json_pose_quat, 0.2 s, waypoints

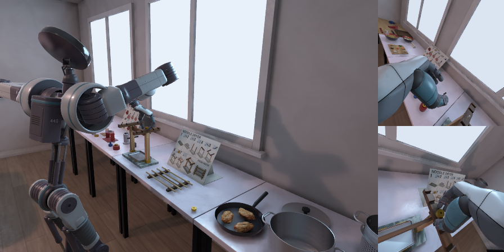R 627 8 1107, -1 0 -100, 44 -90 0, 34, tips 21 31 153, 34 85 155, 9 85 154. L 616 431 1229, 58 -58 -58, -70 -71 0, 47, tips 21 -24 153, 30 -91 155, 6 -91 154. Base. Camera -675 -1155 1577, 83 50 -26, 53 -85 3
{"right": {"position": [0.627, 0.008, 1.107], "rotation": [0.001, -0.974, -0.225, 0.003], "gripper": 0.034, "thumb": [0.021, 0.031, 0.153], "index": [0.034, 0.085, 0.155], "middle": [0.009, 0.085, 0.154]}, "left": {"position": [0.616, 0.431, 1.229], "rotation": [0.177, 0.822, -0.337, 0.425], "gripper": 0.047, "thumb": [0.021, -0.024, 0.153], "index": [0.030, -0.091, 0.155], "middle": [0.006, -0.091, 0.154]}, "base": [0.000, 0.000, 0.000]}

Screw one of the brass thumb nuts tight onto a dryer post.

{"right": {"position": [0.627, 0.007, 1.108], "rotation": [0.001, -0.885, -0.466, -0.001], "thumb": [0.022, 0.030, 0.154], "index": [0.034, 0.086, 0.155]}, "left": {"position": [0.616, 0.431, 1.230], "rotation": [0.176, 0.822, -0.337, 0.424], "gripper": 0.046}}
